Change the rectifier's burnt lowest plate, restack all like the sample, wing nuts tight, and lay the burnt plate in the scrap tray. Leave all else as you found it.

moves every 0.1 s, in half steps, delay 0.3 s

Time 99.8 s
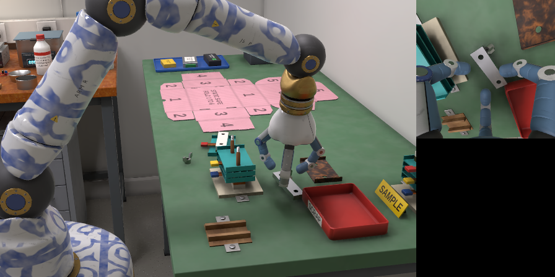C522 R536619493494598517574516435047t500467635i527516633m473515632e465531462

R500514497494494497500
R501526496491490495500
R501532499493492496500
R501530499
R500518500
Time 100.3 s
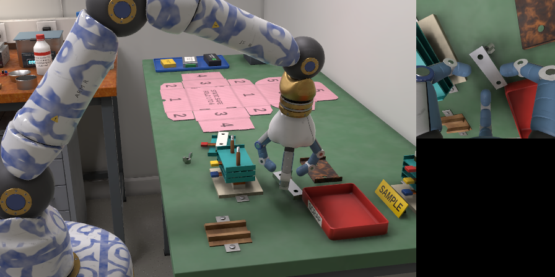C522 R536621493494599514576514436048t500468633i528516633m473516632e466531462

R499506499
hold
hold
Rt500502500i498499500m502498500
Rt500504500i496498500m504497500
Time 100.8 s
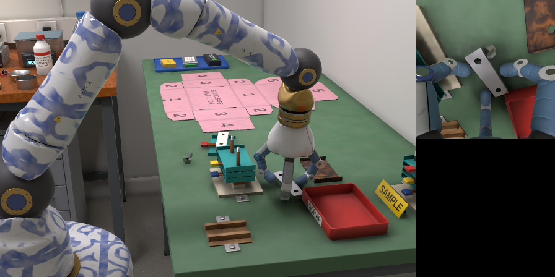C522 R536626492495599512577511438048t500468633i528516633m473516632e467532463

Rt500504500i496498500
Ri495497500m504498500
Rt500505500i495497500m504498500
Rt500506500i495497500m504498500
R500500500i499500500m504498500
Rt500498500i500500499m505498500
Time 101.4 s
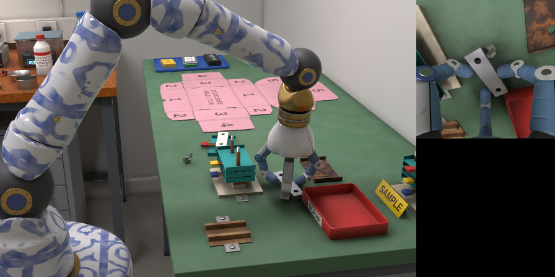C522 R537626492495599512577511438038t500472633i523513633m477513632e467532463

Rm505498500
Rm502499499
Rt500503499i495497498m503499498
Rt500507498i491495496m506497496
R500498500t500508496i489494494m509496494
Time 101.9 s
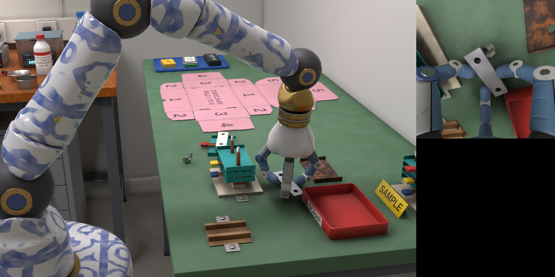C522 R537626492495599512577511438033t500474633i523513633m481510633e467532463

R500492500
R500484500m507498496
R500478500t500503499m506500498
R499472501t500503499m506501498
R493452502500502500500m506502498
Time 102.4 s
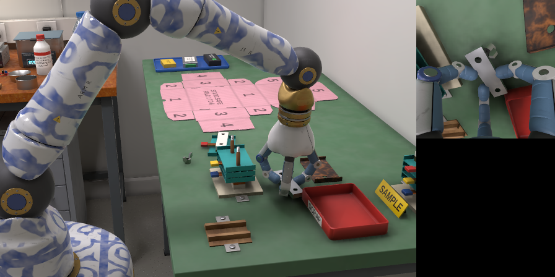C522 R537625492495599512577511438026t500479631i522512632m484506630e467532463

R485432505500504500500
R466422512496508499500
R448422520489514498500
R429434526486518498500
R419448528487520499500i490493494m507503497
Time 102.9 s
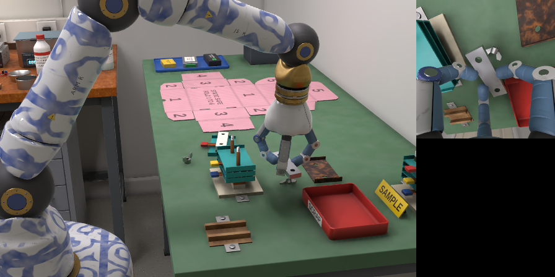C522 R534613493496599512576511436026t500479631i521512632m484505630e463529463

R420462527489520498500
R429476524490518496500
R451502517493512499500
R472524509499506501500m506504498
R490522505
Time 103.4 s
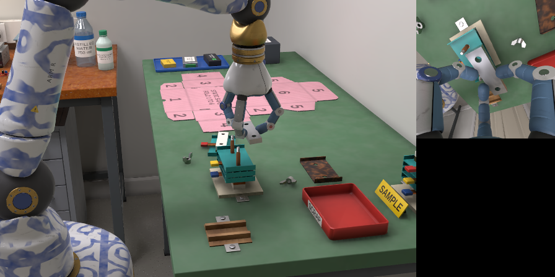C522 R516599499500600502565501424026t500479631i522512632m484506630e445522463

R497508500
R500500500
hold
hold
R499498499500500503500
R499496499499498504500
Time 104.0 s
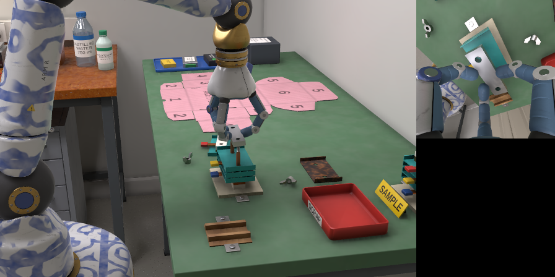C522 R511602501500600500561500421026t500479631i522512632m484506630e441521462

R501496499499498507500m506505499
R501498499499498507500
R500506497
R499512499
R500516500
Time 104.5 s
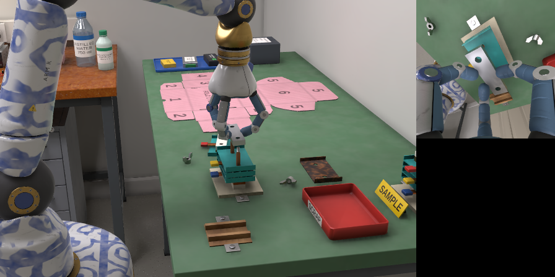C522 R510601501497600500562502422026t500480631i522512633m485506631e442521463

R500520500
R500532500
R500540500i489492493m506505498
R500538500
R499528499i489494494m505499496
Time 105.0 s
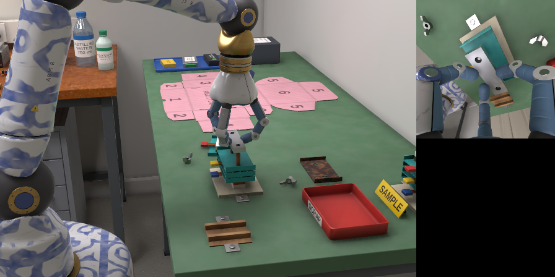C522 R510605501496600499563502422026t500480631i522512633m485506631e443521463

R499516499
hold
Rm505500497
Rm505501498
Ri492496496m504501499
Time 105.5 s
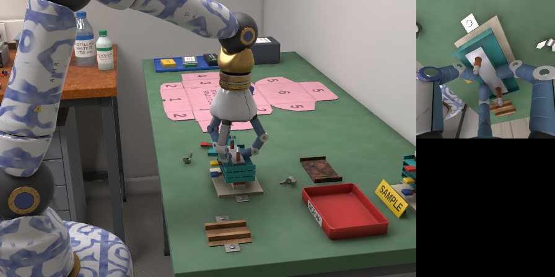C522 R510613501496600499563502422025t500480631i522512632m485506630e446522464

R500500500500498500500t500501500i497498499m501500500
Rt500499500i501500500m499500500
Rt500498500i501501500m499501500
Rt500497500i502501500m498502500
Rt500497500i502501500m497502500
Rt500494500i505503500m493504500
Rt500490503i509505507m488509505
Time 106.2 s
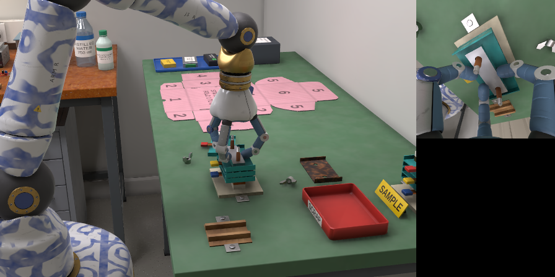C522 R510613501495600499563502423028t500478631i524513633m484506630e446522464

R500498500t500488508i512507513m484511512
R500498500500500497500t500484514i515509512m483512515
R500500500t500482512i522513510m482512512
R500486500t500482507i531518506m476516507
R500466506500498500500t500478502i538522501m471518502
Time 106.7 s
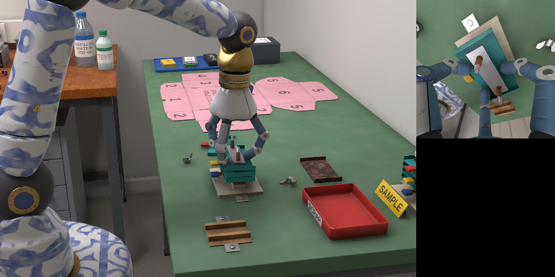C522 R510612501496600500563502423052t500465637i530517639m471515638e445522464

R495436523501488499500t500480500i522513498m478513499
R486422544501478499500t500481500i510506499m487507499
R483450571500466500500t500486500m494503500
R478490591500458500500t500491500i500500501
R475518600501454499500i498499500
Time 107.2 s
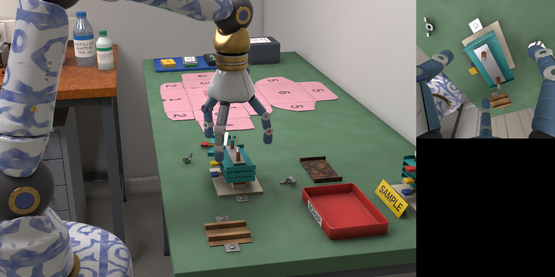C522 R509602504499600500567501426128t500435647i567539646m437537647e442521463

R474530599501452499500i498499500
R475534597501452499500
R476534596501454499500
R475536594501456499500
R477538586501458499500
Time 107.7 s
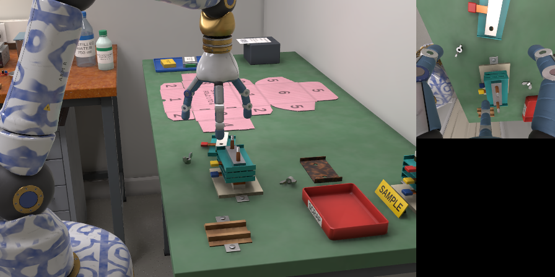C522 R503602527499600499590500457138t500423647i567538646m433539647e446523470

R485544560503470500500
R493546531503484500500
R498532511
R499512501500500500500
hold
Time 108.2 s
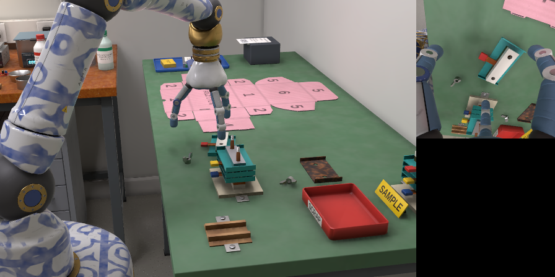C522 R498613548500600500599500490138t500423647i567538646m433539647e453530482

hold
hold
hold
R501516499
R501532499
R501540499
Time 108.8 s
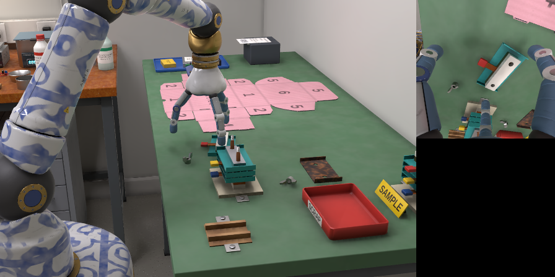C522 R498615548500600500600500490138t500423647i567538646m433539647e454531483

R500536500
R500524500
hold
hold
hold
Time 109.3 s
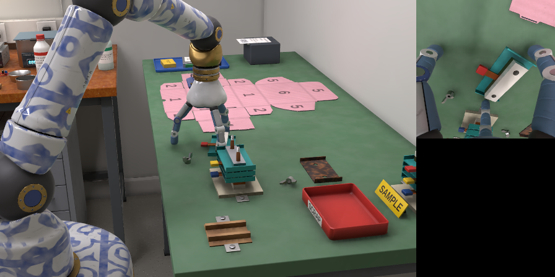C522 R498623548500600500600500490138t500423647i567538646m433539647e455532485

Ri489493502m510494502
Ri484491503m514492503
Ri485491502m514492502
Ri482490501m512493500
Ri478489501m514493501
Ri477490501m515495501
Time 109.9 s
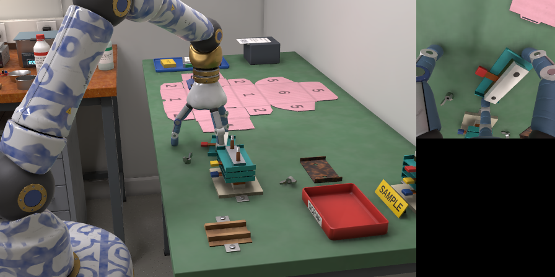C522 R498623548500600500600500490125t500423647i558533648m441534649e455532485

Ri479492501m515497501
Rm516498501
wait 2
R499478499
R500454497
R504422487500498500500
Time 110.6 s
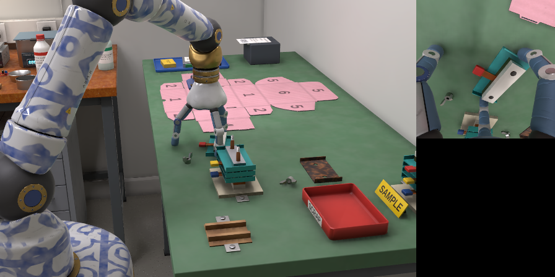C522 R498623548501600500600499490121t500423647i556529648m441529648e455532485

R506402473500496500500
R508402445500492500500
R510420422500488500500
R515442402500486500500
R518458393499484501500
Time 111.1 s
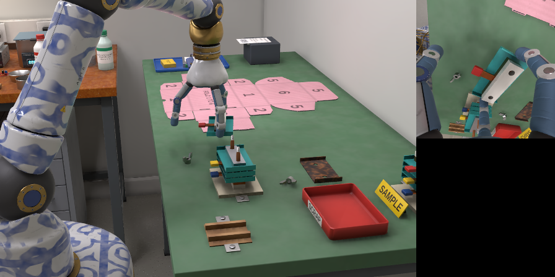C522 R499607544500600500600500492120t500423647i555526649m441530648e452529480

R518468390499484501500
R516472389499484501500
R515482393499484499500
R514494406499486499500
R511518436497490500500
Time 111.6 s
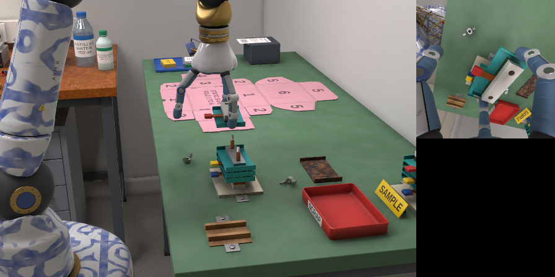C522 R503594518500600501600500506120t500423647i555526649m440530648e442522466

R506534467
R502530489
hold
hold
hold
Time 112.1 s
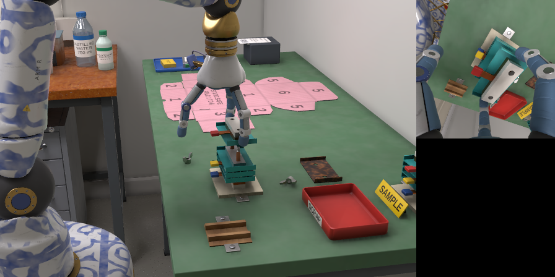C522 R506598501500600500599500515120t500423647i555526649m440530648e437519460

R499500504501504499500
R499502507501506499500
R497508506
R499516501500502500500
R500524500
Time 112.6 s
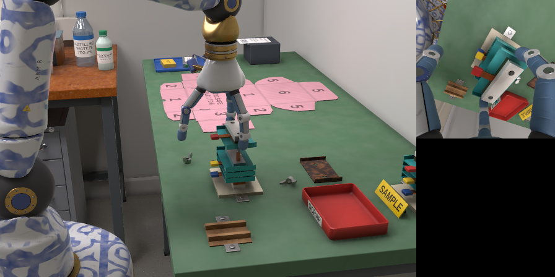C522 R506599501500600500599500513120t500423647i555526649m440530648e437519460

R500528500
R500528500
R499526499
R500516500
hold
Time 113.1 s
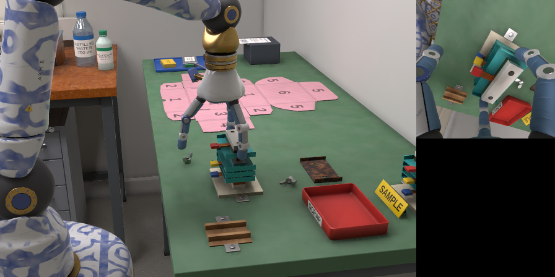C522 R505604502500600500599500512120t500423647i555526649m440530648e438520460

hold
Rm516495501
Rt500499500i488497501m512497502
Rt500498500i499503502m503502502
Rt500496500i511510500m494507501
R500500500t500496500i516513498m490510499
Ri514512497m491509498
Rm495505498
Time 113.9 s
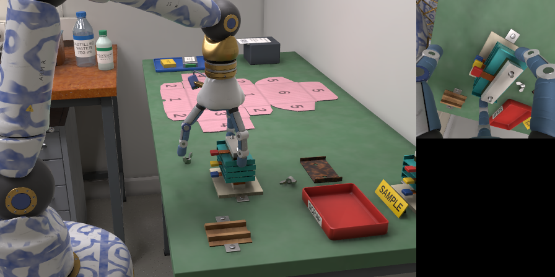C522 R505607502500600500599500512122t500422647i555526649m439530648e439520461

hold
hold
R503478500t500504500i498499500m502499500
R510454501500496500500t500509500i493496500m507496500
R536440506500488500500t500509501i494497501m505497502
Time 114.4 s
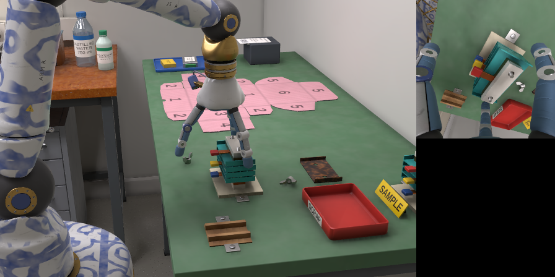C522 R505607502500600500599500512142t500418647i571541647m429541647e439520461

R563442512500478500500t500516504i478488505m522488505
R588470517500470500500t500500499i500500499m502499499
R600498519500466500500t500498498i502501497
R607516521500464500500t500495497i506504496m494503496
R607520521499462499500t500501500i502501499m498501499
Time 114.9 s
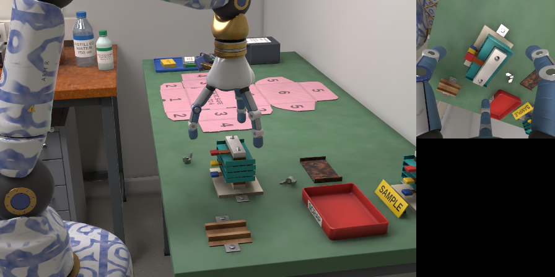C522 R512597503500600500598500520126t500429649i562536649m438536649e442521462

R605526519499462499500t500517502i479488502m521487502
R603536519501464499500t500501500i499499500m500500499
R585560517501472499500m496502499
R565578512500478497500
R537578507500486497500m495503499e538538503
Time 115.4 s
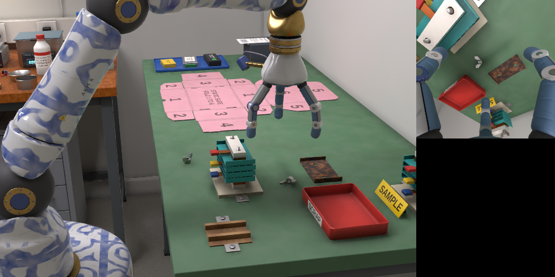C522 R538599508499600499587501550118t500432648i558534648m443533648e467533470

R517562502i502501499
R504536501501498499500
hold
hold
hold
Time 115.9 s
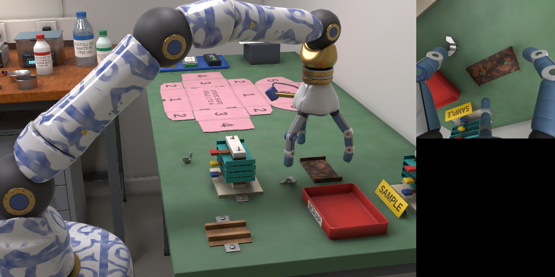C522 R553616511500600500577500564125t500429647i561535647m439535647e481546473

hold
R500510497
R500522494
R501522496
R501514499
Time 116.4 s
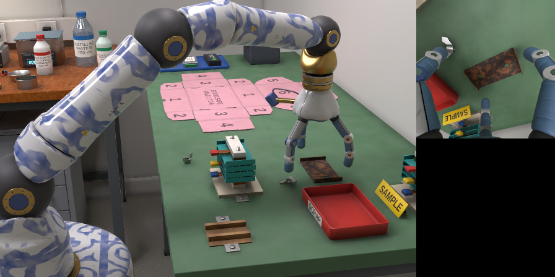C522 R553617511500600500577500564126t500429647i561535647m438535647e481547473

R500506500
hold
R500500503
R503498506
R504498507
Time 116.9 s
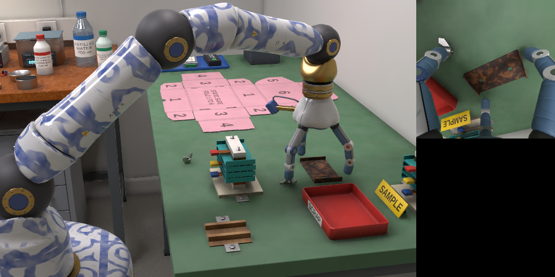C522 R553621510500600500577500564126t500429647i561535647m438535647e482547472

R504498507
R503498508
R503498508
R503500508
R504500507
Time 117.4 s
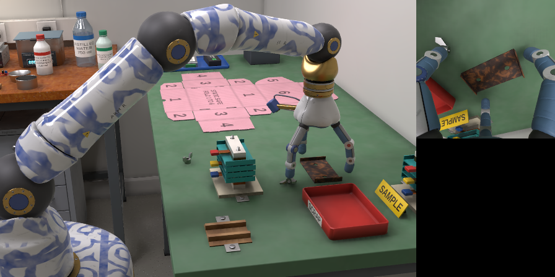C522 R554621511500600500577500564126t500429647i561535647m438535647e482548473

R504500507
R504502507
R503504508
R503504506
R503504503
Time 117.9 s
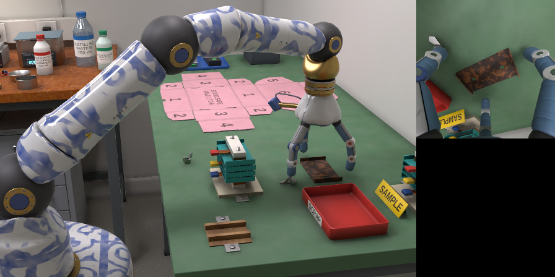C522 R555621514500600500577500564126t500429647i561535647m438535647e483550475

R501502501
R500496500t500502500
R500488500
R500476500
R500468500
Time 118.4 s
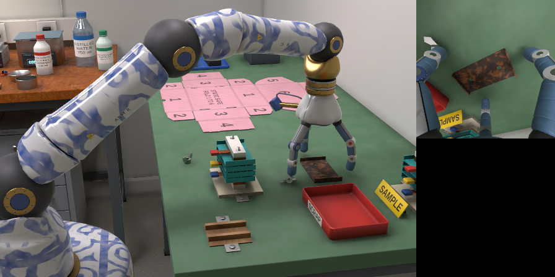C522 R555621515500600499577501564126t500428647i561535647m438535647e484551476

R500476500t500499500
hold
hold
hold
R497502486
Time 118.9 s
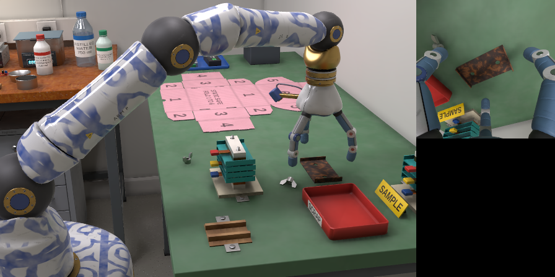C522 R555616515500600500577500564125t500429647i561535647m438535647e483551476

R492504473
R489508471
R488510478
R491514486
R497514494
R500512500
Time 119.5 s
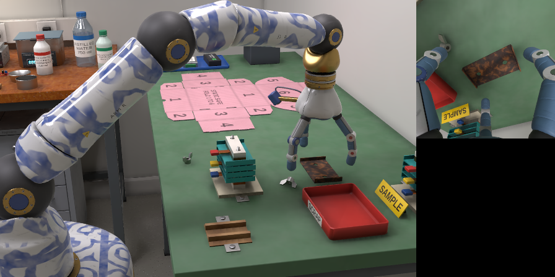C522 R554617511500600500577500564126t500429647i561535647m438535647e482547473

R501508501
R503504503
R504502507
R505502510
R505502510
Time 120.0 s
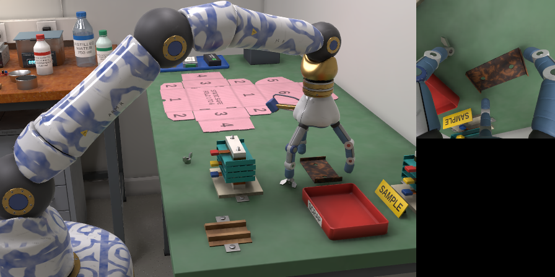C522 R553620509500600500577500564126t500429647i561535647m438535647e481546472

R506500508
R507500510
R506500511
R506500511
R506500508
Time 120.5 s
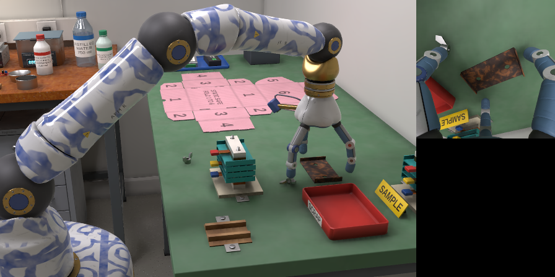C522 R554621511500600500577500564126t500429647i561535647m438535647e483549473

R506500508
R506502508
R506502508
R506502508
R505500510
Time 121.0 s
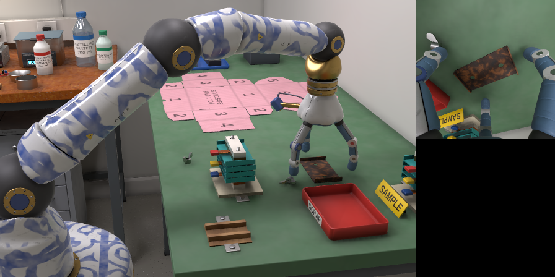C522 R556621514500600500577500564126t500429647i561535647m438535647e484551475

R503498508
R504496507
R503486506
R502478504
R501474501
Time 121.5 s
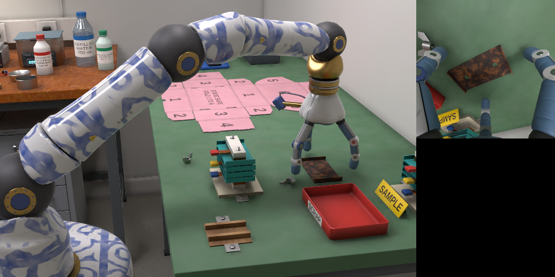C522 R557621516500600500577500564126t500429647i561535647m438535647e486554477

R501478501
R500486500
R500494500
hold
hold
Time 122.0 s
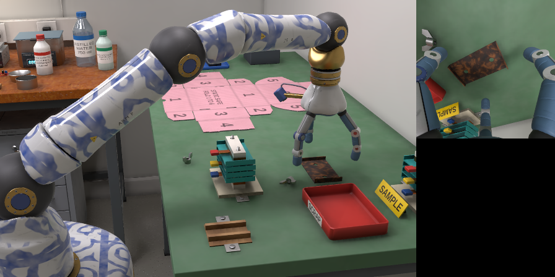C522 R558616517500600500577500564126t500429647i561535647m438535647e486555478

R488496486504500496500
R478494471507500493500
R468498459508500491500
R470510459508500491500
R476516467
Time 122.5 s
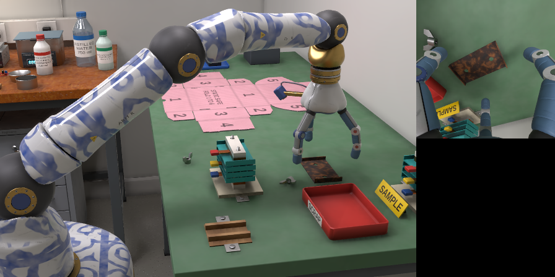C522 R557616516501600501577499564126t500429647i561535647m438535647e485553477

R484518479
R494520492
R499516499
R501510501
R503506506
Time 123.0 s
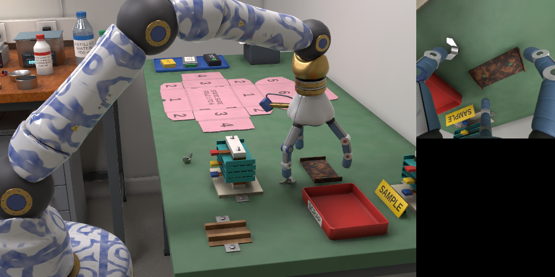C522 R551618508507600506577491564126t500429647i561535647m438535647e476540468

R504500507
R504496507
R504494507
R504494507
R506494508
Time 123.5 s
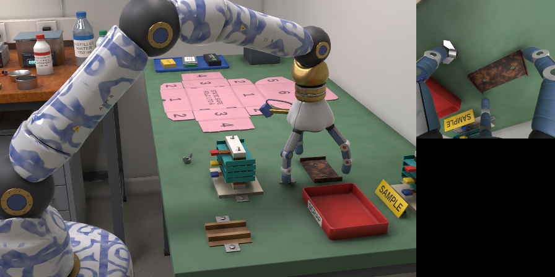C522 R552620509507600506577491564126t500429647i561535647m438535647e477541468

R506494508
R506496508
R506498508
R507498510
R507498510
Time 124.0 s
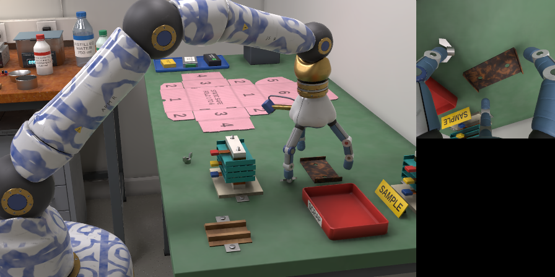C522 R553619510507600506577491564126t500429647i561535647m438535647e478542469

R506498508
R505498510
R504492507
R503484506
R504476507
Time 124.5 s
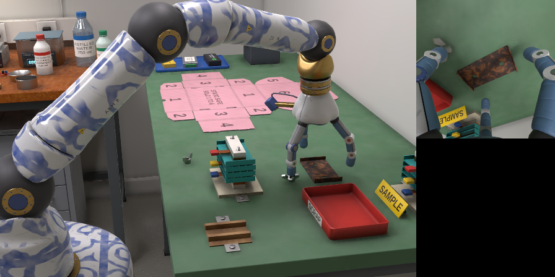C522 R555619513507600506577491564126t500429647i561535647m438535647e479544471

R506474511
R506484508
R501494501
hold
hold
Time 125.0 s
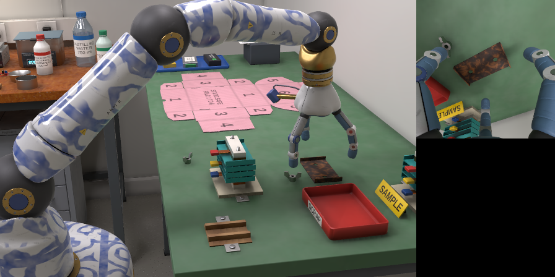C522 R556614515507600506577491564126t500429647i561535647m438535647e480545472

R494500495499480499500t500503500i497499500m502499500
R488502489497458497500t500509500i492496500m507496500
R480502481494432497500t500512500i489494500m510494500
R474504478493412499500t500510500i489494500m510494500
R471504475492402500500t500506500i489494500m510494500
R471504473492400500500t500504500i489494500m511494500
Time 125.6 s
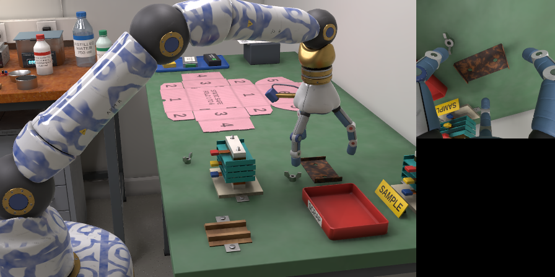C522 R555614514507600506567491574119t500432647i558534647m441534647e479544471

R469504474492400503500t500504500i490494500m511494500
R469504474492400503500t500507500i490494500m511494500
R472506477493402504500t500508500i490494500m510494500
R475506477496410504500t500509500i490494500m510494500
R481510482497432503500t500510500i490494500m510494500
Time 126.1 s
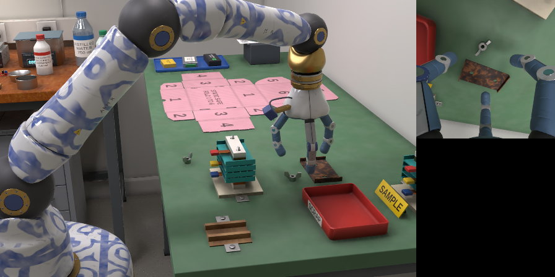C522 R548615508504600503489497599087t500444647i542525646m457525647e477540464

R487514488499458501500t500512500i490494500m511494500
R493512496499480501500t500512500i496497500m506497500
Rt500512500i496497500m505497500
Rt500509500i499500500m501500500
Rt500508497i486492495m513492495
